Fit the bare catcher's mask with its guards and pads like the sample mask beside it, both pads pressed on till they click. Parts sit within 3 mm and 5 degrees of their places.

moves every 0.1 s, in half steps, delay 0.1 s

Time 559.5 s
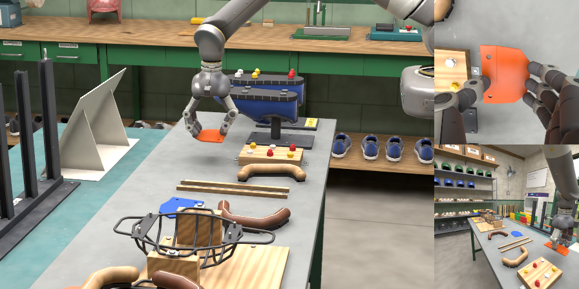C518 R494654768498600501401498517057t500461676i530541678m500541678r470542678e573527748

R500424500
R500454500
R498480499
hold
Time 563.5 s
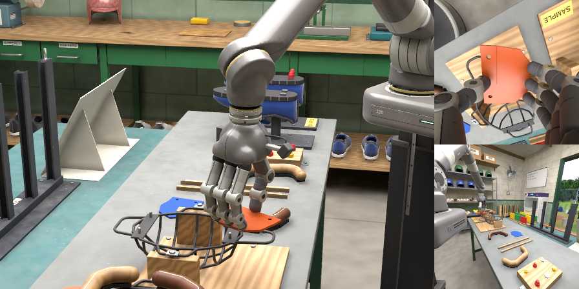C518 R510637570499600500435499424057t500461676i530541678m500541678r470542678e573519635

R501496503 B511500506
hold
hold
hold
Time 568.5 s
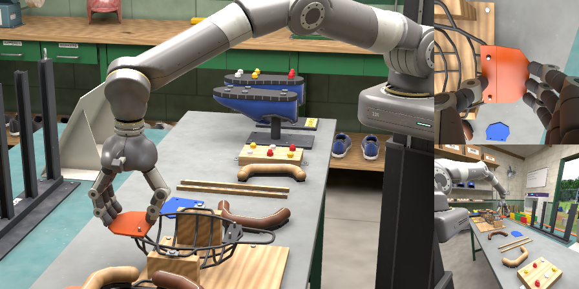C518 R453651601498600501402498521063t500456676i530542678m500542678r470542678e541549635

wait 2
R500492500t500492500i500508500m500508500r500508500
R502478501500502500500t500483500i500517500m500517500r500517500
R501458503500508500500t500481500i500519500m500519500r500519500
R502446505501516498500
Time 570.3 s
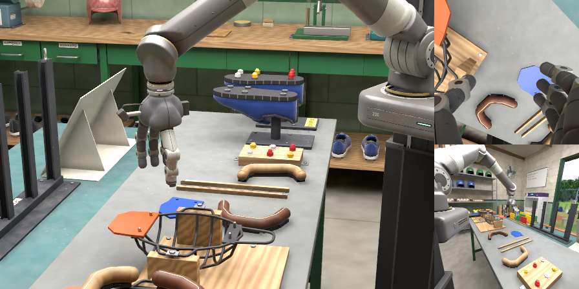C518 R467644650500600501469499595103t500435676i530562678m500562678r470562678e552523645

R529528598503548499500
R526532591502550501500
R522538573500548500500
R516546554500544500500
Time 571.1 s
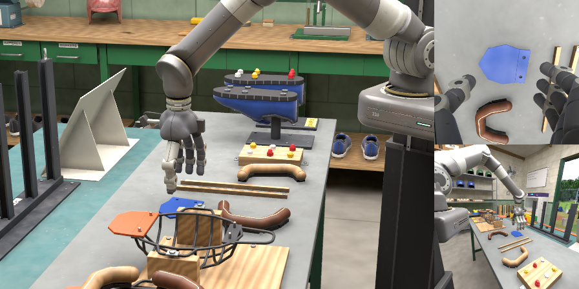C518 R476661677501600502532498595103t500435676i530562678m500562678r470562678e546528649

R500508500
hold
hold
R500500500
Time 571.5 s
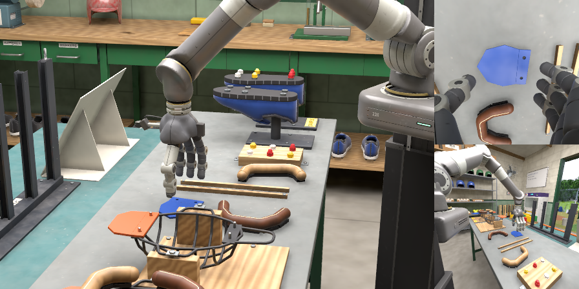C518 R476662677501600502534498594103t500435676i530562678m500562678r470562678e545529648

R500502500
R498514499
R498526499
R498542499
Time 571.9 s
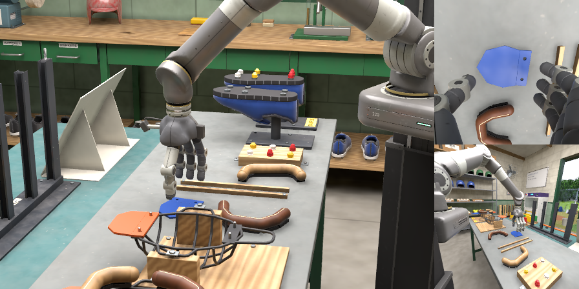C518 R475665677501600502534498594103t500435676i530562678m500562678r470562678e544530648

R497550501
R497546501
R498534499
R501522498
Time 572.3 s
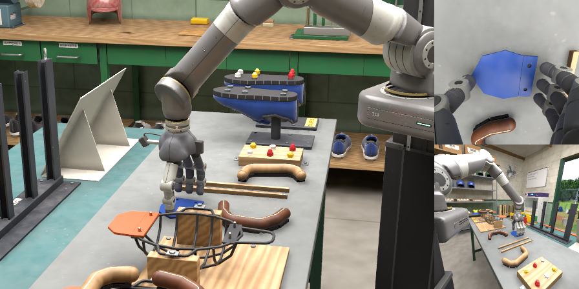C518 R475675677501600502534498594103t500435676i530562678m500562678r470562678e540536648

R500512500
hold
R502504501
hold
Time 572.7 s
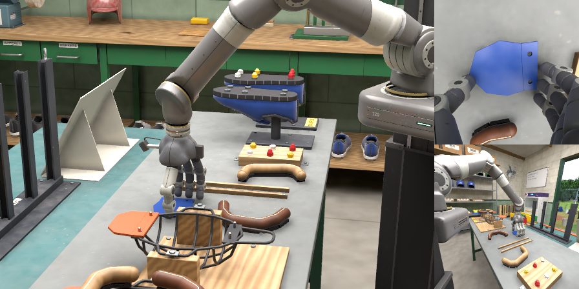C518 R475677677500600501534499594104t500435676i530562678m500562678r470562678e539538649

hold
hold
R500492500
R497484501500496500500
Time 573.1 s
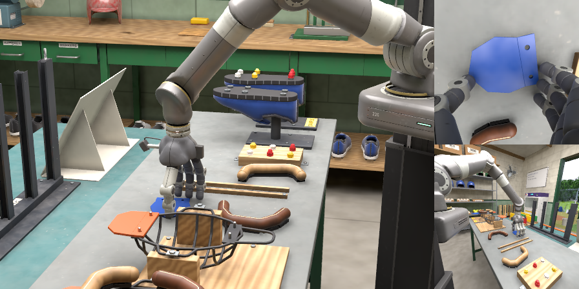C518 R475676677500600501534499594104t500435676i530562678m500562678r470562678e539538649

R490484501500486500500
R482488504500476500500
R477494504500472500500
R479500505502472501500
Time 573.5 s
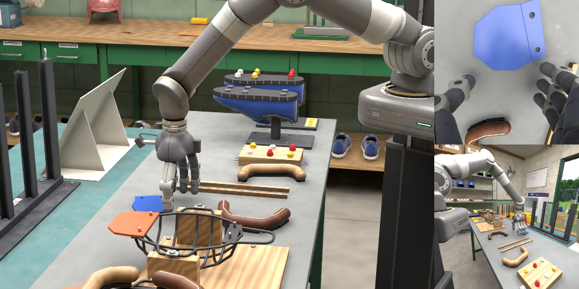C518 R472673678500600501522499598104t500435676i530562678m500562678r470562678e539536650

R486510504502480501500
R490516501500488500500
R496516500
R499510502
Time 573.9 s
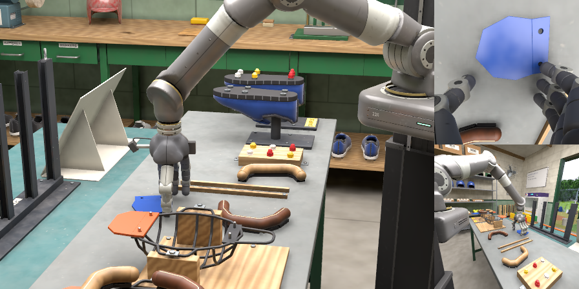C518 R469676678500600502508498600104t500435676i530562678m500562678r470562678e537539653

R502506501500500500500
hold
hold
R497494501498500499500
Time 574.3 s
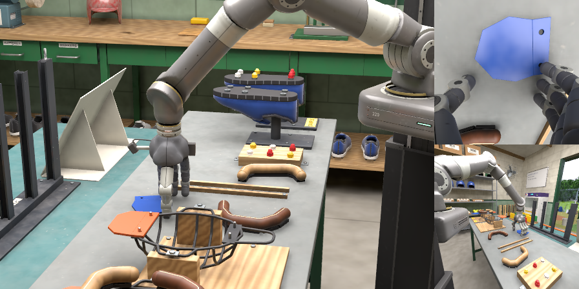C518 R469676678500600503508497600104t500435676i530562678m500562678r470562678e536539652

R492484502498496499500i500501500
R477484508500490500500
R464490512500484500500
R456496515498482499500
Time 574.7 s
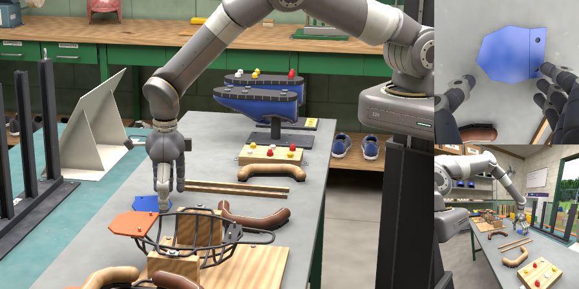C518 R465674680500600503502497600104t500435676i530563678m500562678r470562678e536539653

R455502516498482499500
R468510512500486500500
R484516505500492500500
R494514499
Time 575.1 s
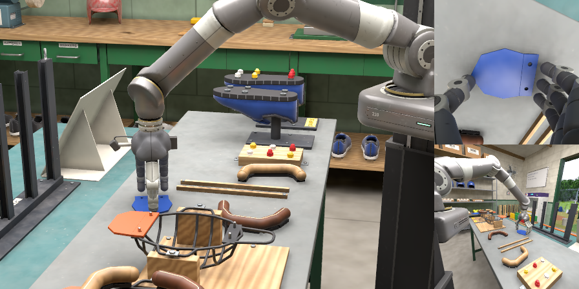C518 R457675683500600502490498599104t500435676i530563678m500562678r470562678e532545658

R498510499499500502500
hold
hold
Rt500504500i500495500m500496500r500496500
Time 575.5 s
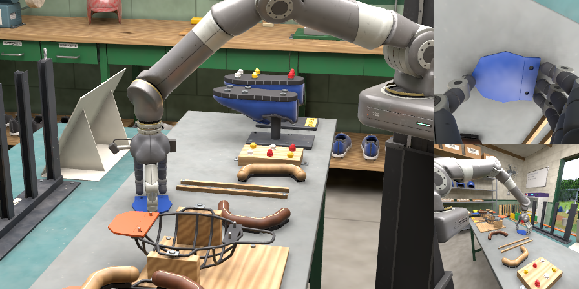C518 R456677682500600501489499599104t500435676i530563678m500562678r470562678e531546659

Rt500505500m500495500r500495500
Ri500495500m500495500r500495500
Rt500504500i500495500m500495500r500495500
Ri500495500m500495500r500495500
Rt500504500i500495500m500495500r500495500
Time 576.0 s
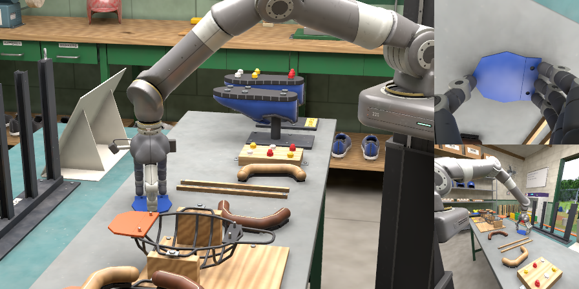C518 R456677682500600501490499599096t500437676i530557678m500557678r470557678e531546659

Rt500505500i500495500m500495500r500495500
Rt500505500i500495500m500495500r500495500
Rt500505500i500499500m500495500r500495500
Rt500505500m500500501r500499500
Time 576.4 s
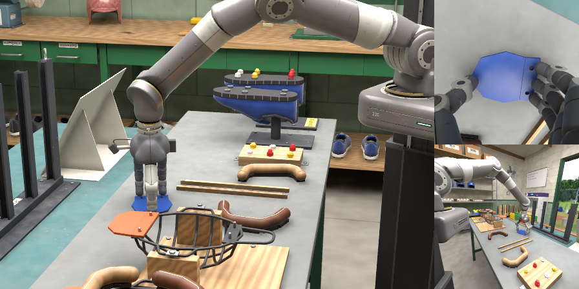C518 R456676682500600501490498599089t500440675i530553678m500553678r470553678e531546659

Rt500503500i500498500m500499500r500499500
Rt500509501i500495500m500496500r500496500
Rt500514500i500492500m500492500r500492500
Rt500516500
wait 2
R500494500
R500480500
R500458500500496504500
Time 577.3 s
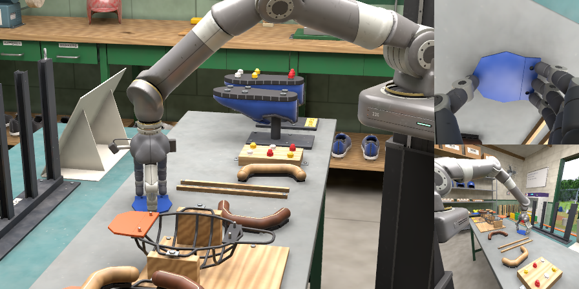C518 R456676682500600501490499599089t500441676i530553678m500553678r470553678e531546659

R502440501499492511500
R502420501500488516500
R503406499500484521500
R504398497500480525500
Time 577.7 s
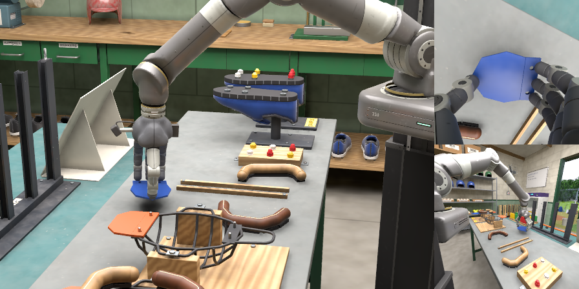C518 R456663683492600501484498599089t500441676i530554678m500553678r470553678e537534659

R507398499503476529500
R513410489504474527500
R519424474505476525500
R531444455503476524500
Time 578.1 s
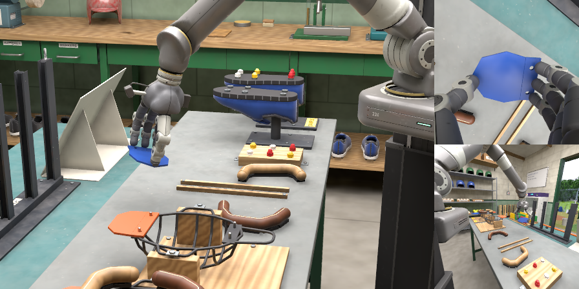C518 R457641681471596499468491594089t500441676i530554678m500553678r470553678e552513664

R543462437502476522500
R552480421501476519500
R561494405500474513500
R565500401500474509500
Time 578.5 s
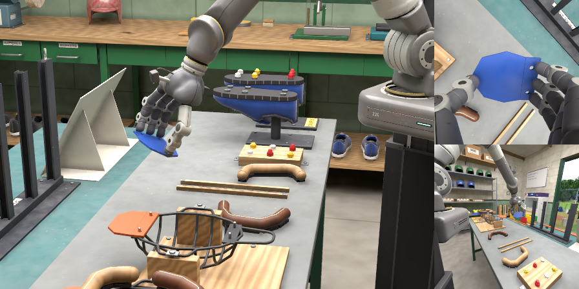C518 R466632668455589494453482586089t500441676i530554678m500553678r470553678e567501668

R565500401501476507500
R564500398501476503500
R563500397501474498500
R562500399503474495500
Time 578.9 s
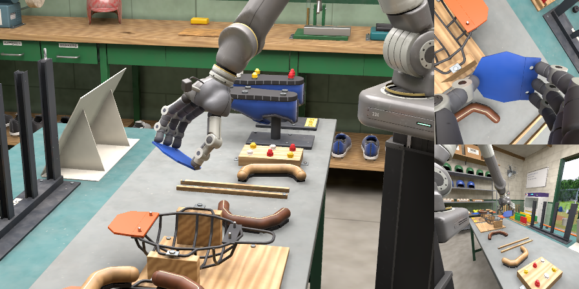C518 R481632645452587486438478576089t500441676i530554678m500553678r470553678e576496668

R562500399505474491500e531496455
R563500397507474488500e529500454
R563500397510476485500e527504451
R562498399512476482500e524508447
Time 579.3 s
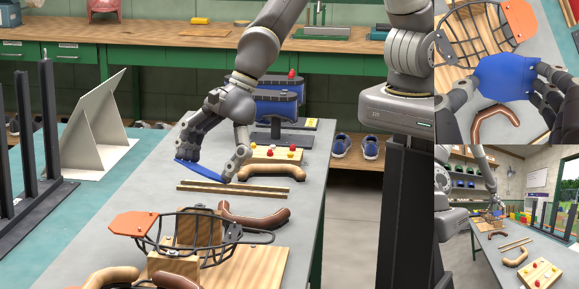C518 R495632622461590480423480561089t500441676i530554678m500553678r470553678e583495659

R560498398513474480500
R555504403516474479500
R550514411519474478500
R541526429520476479500
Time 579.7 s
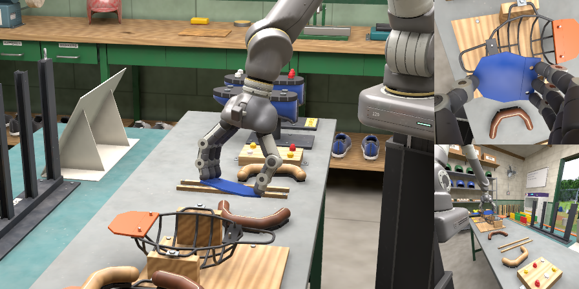C518 R509632600478596485410486542089t500441676i530553678m500553678r470553678e587498646

R529538447519478481500
R517546468516482484500
R506544485511486488500
R500532496507490492500
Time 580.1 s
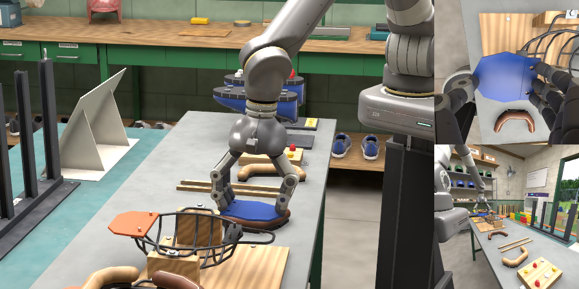C518 R516640588494600497403495525089t500441676i530554678m500553678r470553678e582508634

R500520500503496495500
R499510502
R500502500
hold
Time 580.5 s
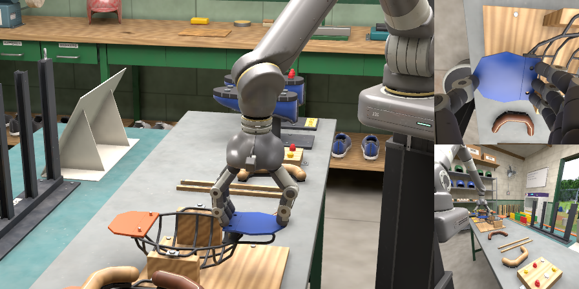C518 R516646587498600501402498521089t500441676i530554678m500553678r470553678e578512630

hold
R500502500
R498506499
R498510499
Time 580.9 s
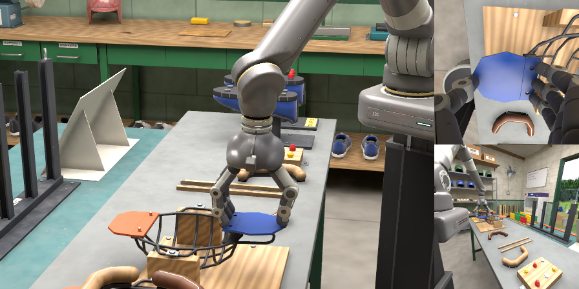C518 R516646587498600500402498521089t500441676i530554678m500553678r470553678e578512630

R500514500
R499516502
R499518502
R500516500
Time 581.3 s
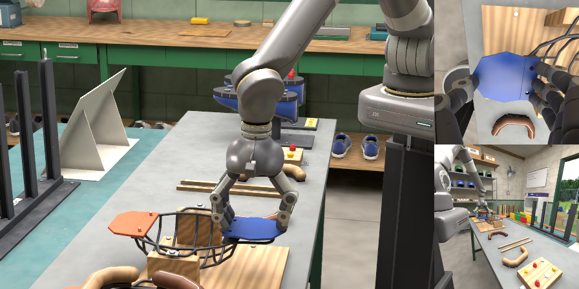C518 R516649587498600500402498521089t500441676i530554678m500553678r470553678e577514629

R500512500
hold
hold
hold
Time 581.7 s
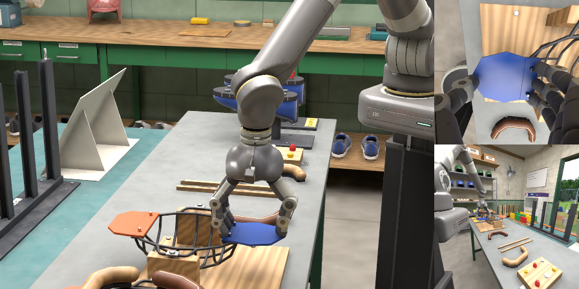C518 R516651587498600500402498521089t500441676i530554678m500553678r470553678e576515628

Rt500510500i500495500m500495500r500495500
Rt500502500i500502500m500502500r500502500
Rt500496500i500507500m500507500r500507500
Rt500494500i500508500m500508500r500508500
R500500500t500493500
hold
Rt500496500i500501500
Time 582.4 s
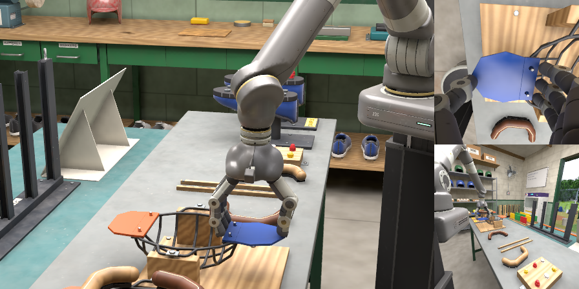C518 R516651587498600500402498521099t500438676i530561678m500561679r470561678e576515628

R500498500
R500488500
R500474500
R502452501t500501500
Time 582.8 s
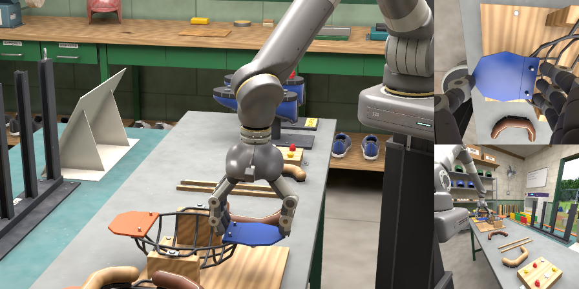C518 R516650587498600500402498521103t500435676i530561678m500561679r470561678e577514629

R500436500t500502500
R500444500
R500464500
R500482500
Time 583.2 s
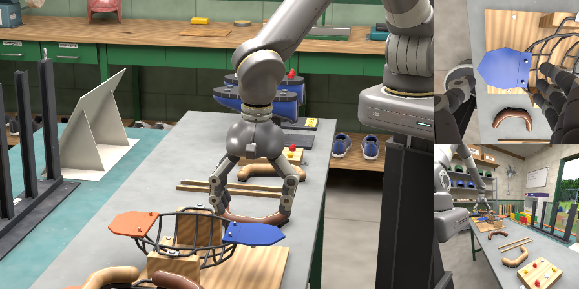C518 R516638587498600500402498521102t500436676i530561678m500561679r470561678e581509633

hold
hold
hold
Rt500499501i500503500m500502500r500504500
Rt500492502i500520499m500509501r500520499
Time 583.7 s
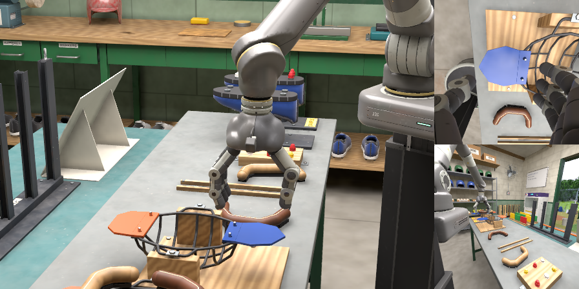C518 R516636587498600500402498521102t500436676i530561678m500561679r470561678e581508634

Rt500481502i500537494m500519501r500537494
Rt500478501i500547486m500524500r500547486
Rt500480498i500540482m500519498r500540482
Ri500527484r500526484
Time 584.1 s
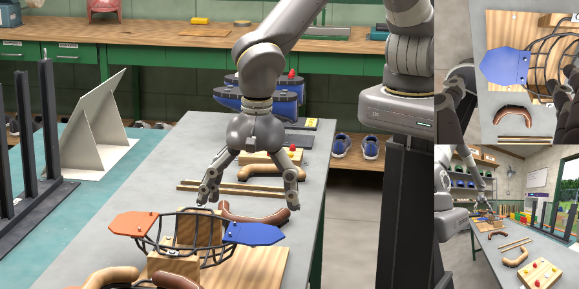C518 R516636587498600500402498521145t500416678i530605670m500584679r470606670e581508634

Rr500513490
Rt500497499
Rm500501500
B497500500
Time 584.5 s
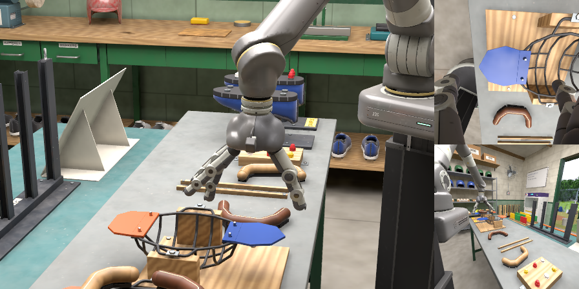C518 R516636587498600500402498521152t500408676i530625657m500590678r470624657e581508634

B490500498
B480500496
B469500494
R501498503 B459500492
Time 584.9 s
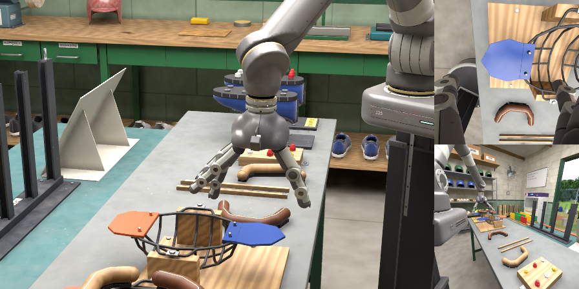C518 R520636592498600501402498521152t500407676i530625657m500591678r470624657e584508637

B451501490
B445501489
B440501491
B437501491
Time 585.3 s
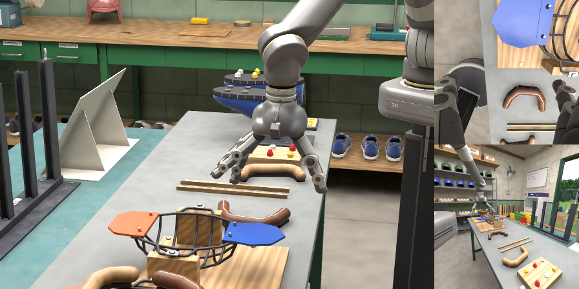C518 R532636612499600500403498524152t500407676i530625657m500591678r470624657e597508654

B436501490
B436501490
B438500491
B442500492
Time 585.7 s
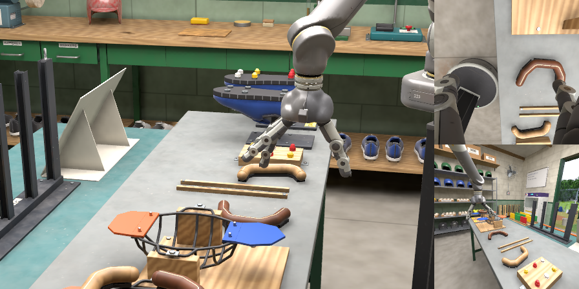C518 R549636637498600500404498527152t500407676i530625657m500591678r470624657e615508676

B448500491
B456500491
B464500493
B473500495
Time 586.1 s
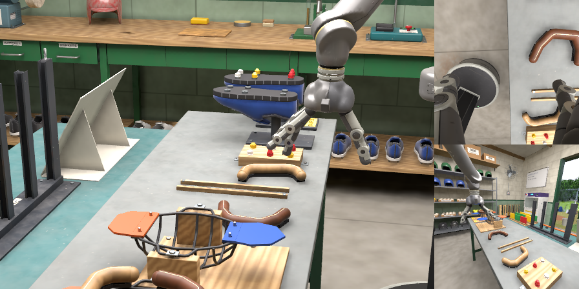C518 R563636655498600500405498530152t500407676i530625657m500591678r470624657e630508693

B484500497
hold
hold
hold
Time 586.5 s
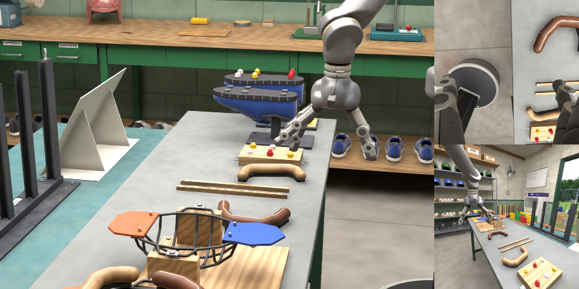C518 R566636660498600500405498531152t500407676i530625657m500591678r470624657e636508699

hold
hold
hold
Rt500501500m500499500
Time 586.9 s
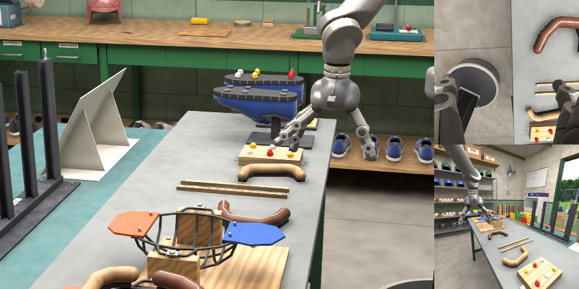C518 R566636659498600500405498530152t500407676i530625657m500591678r470624657e635508699

R496502500497504501500t500510500m500490500
R490504497494510503500t500512500m500488500
R481510494490520506500t500511500m500489500
R471514491485530510500t500509499m500489499
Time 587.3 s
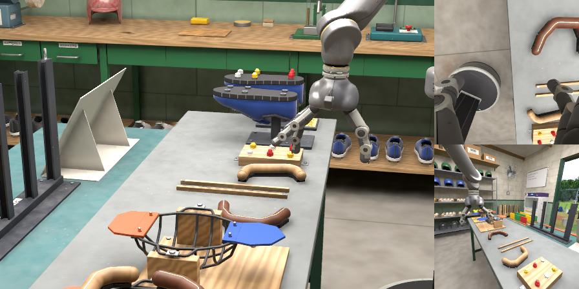C518 R564637659497600497407498536139t500417676i530625657m500579678r470624657e635508699

R459520487481540515500t500507500m500489500
R451524485479548518500t500506500m500489500
R450526484479550523500t500506500m500488500
R450524479478552527500t500507500m500488500
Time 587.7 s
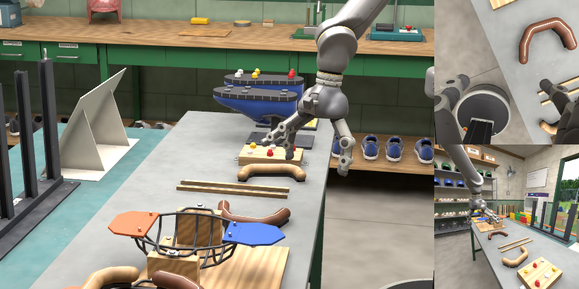C518 R554642655483598487424495564117t500426676i530625657m500566678r470625657e634510698

R450526479482554529500t500508499m500488500
R448528479486554531500t500508499m500488500
R448528479490552531500t500509500m500488500
R451526478494550533500t500509500m500488500
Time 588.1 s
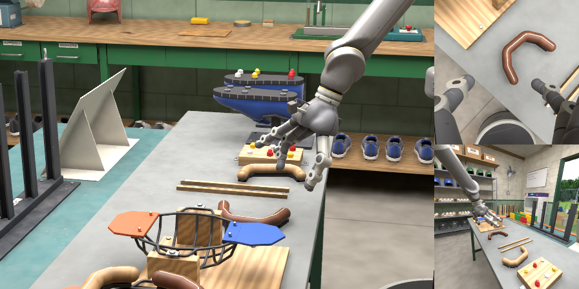C518 R542648651457590488457492590093t500435676i530625657m500551678r470625657e638516687

R457522479497546530500t500510500m500488500e575602388
R461518479499540527500t500510500m500488500e570610404
R462518482500536525500t500510500m500489500e565624414
R467520482503534524500t500510500m500495500e557632429
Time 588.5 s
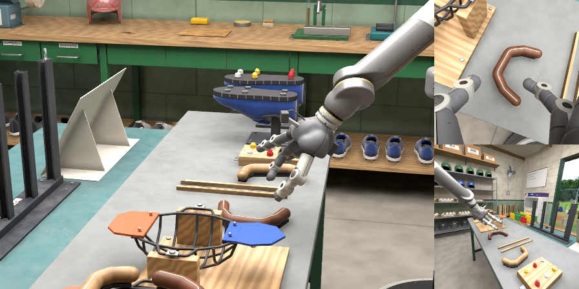C518 R532653648439579503492489599068t500445676i530625657m500537678r470625657e651537665

R469524481505534523500t500512500m500496500e541636445
R470526484506532522500t500512500e528636461
R473528487507530520500t500512500m500498500e515628476
R481528489505524516500t500501500m500498500e502610488
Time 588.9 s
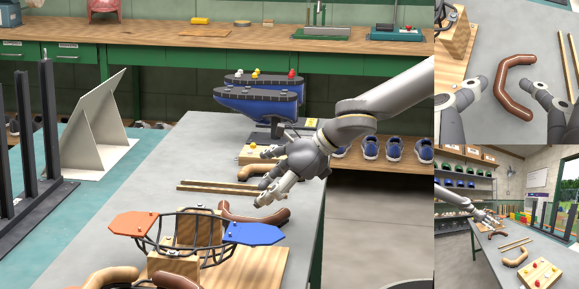C518 R525658644431568523519487597050t500458676i530625657m500531678r470625657e659565652

R490522493503514511500t500503499i500499501m500492498r500498502e498574495
R496514498503508506500t500506500i500500499m500499500r500501500
R499506502t500505500m500502500
Rt500505500i500501499
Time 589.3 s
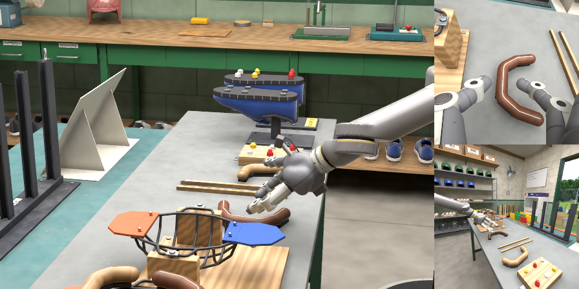C518 R523662643429562533531486594041t500464676i530623659m500528677r470625657e659583651

Ri500503497
R500500500i500503497
R497504501i500504496
R489512503i500503497
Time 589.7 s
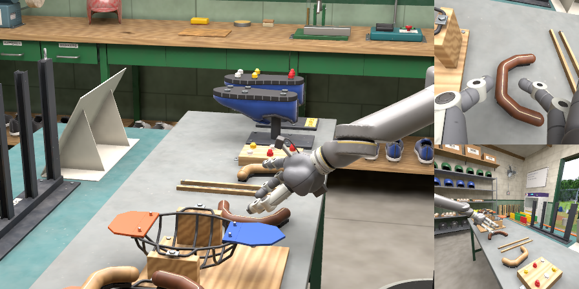C518 R523662643429562532531486594041t500466676i530620661m500531678r470624658e659583651

R481524506
R473538508498500499500
R470546509i500503497
R480542507
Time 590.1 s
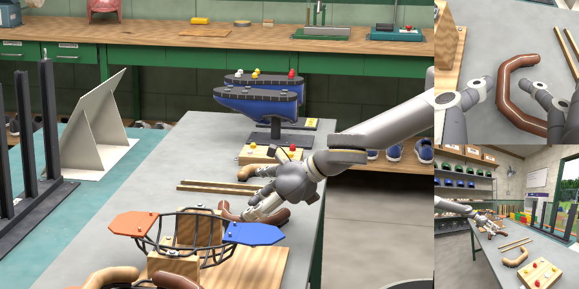C518 R518669645429563532531486594041t500467676i530620661m500531678r470624658e655587652

R494534503i500503497
R500522500i500503497
R501512498i500506494
hold
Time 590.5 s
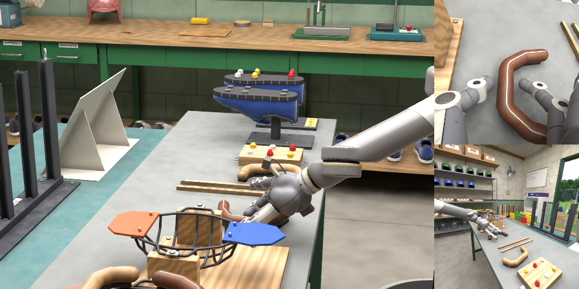C518 R516675645429563532531486594041t500467676i530617663m500531678r470624658e651593653

hold
Rt500502500m500499500
Rt500505500m500496500
Rt500505500
Rt500505500m500496500
